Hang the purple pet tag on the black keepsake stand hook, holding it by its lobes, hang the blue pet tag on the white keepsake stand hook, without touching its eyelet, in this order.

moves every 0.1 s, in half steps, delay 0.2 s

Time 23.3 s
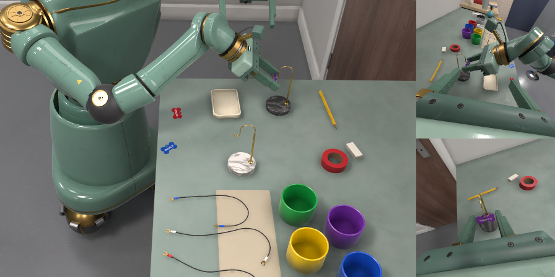C547 R550712494578562496495500400058e450710466 L532691519502547412400501498110e555704622

hold
hold
hold
hold
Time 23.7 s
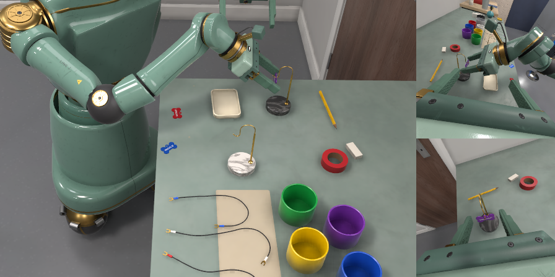C547 R551712493578562496495500400060e450710466 L532691519502547412400501498110e555704622

hold
R488492498
R474488495
R452482485502504502500
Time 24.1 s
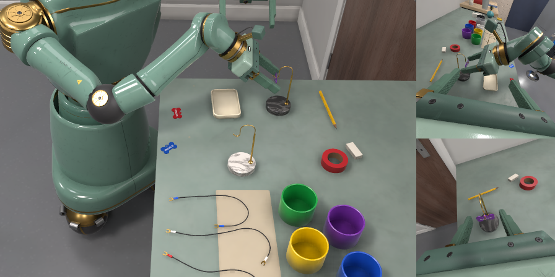C547 R551712494578562496495500400060e450710466 L532691519502547412400501498110e555704622

R432480473505508505497
R416484459510514510500
R408492450515522517500
R407502441518528524500
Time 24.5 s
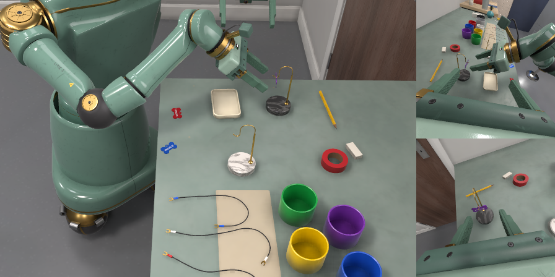C547 R541709490578563494492501400058e444709460 L532691519502547412400501498110e555704622

R406510439521530530500
R406516437524532535500
R406520437523532539500
R410526438522532543500
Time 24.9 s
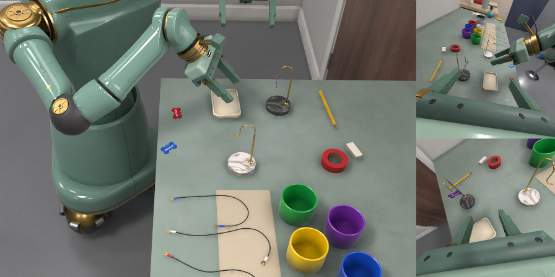C547 R521710478565575490472511405057e432703449 L532691519502547412400501498110e555704622

R414530441522532545500
R419536446522532547500
R426540451520530547500
R438542462514526541500
